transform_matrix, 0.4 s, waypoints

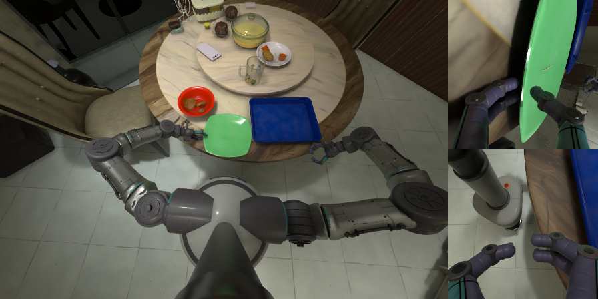R 260 -320 850, -10 57 -82, 99 10 -4, 13, tips 0 -12 84, 8 12 85, -8 12 84. L 341 130 780, 16 -83 -53, 7 -53 84, 10, tips 0 12 96, 8 -10 96, -8 -9 96. Camera 35 5 1417, 36 3 -93, 9 -100 0
right matrix: -0.061 0.994 -0.096 0.260 0.815 0.105 0.569 -0.320 0.576 -0.044 -0.817 0.850; gripper: 0.013; thumb: 0.000 -0.012 0.084; index: 0.008 0.012 0.085; middle: -0.008 0.012 0.084
left matrix: 0.984 0.066 0.164 0.341 0.174 -0.531 -0.829 0.130 0.032 0.845 -0.534 0.780; gripper: 0.010; thumb: 0.000 0.012 0.096; index: 0.008 -0.010 0.096; middle: -0.008 -0.009 0.096

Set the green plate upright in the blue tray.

right matrix: -0.061 0.994 -0.096 0.260 0.815 0.105 0.569 -0.320 0.576 -0.044 -0.816 0.850; gripper: 0.014; index: 0.008 0.012 0.084
left matrix: 0.984 0.066 0.164 0.341 0.174 -0.524 -0.834 0.129 0.031 0.849 -0.527 0.779; gripper: 0.004; thumb: 0.000 0.006 0.096; index: 0.008 -0.005 0.097; middle: -0.008 -0.006 0.097
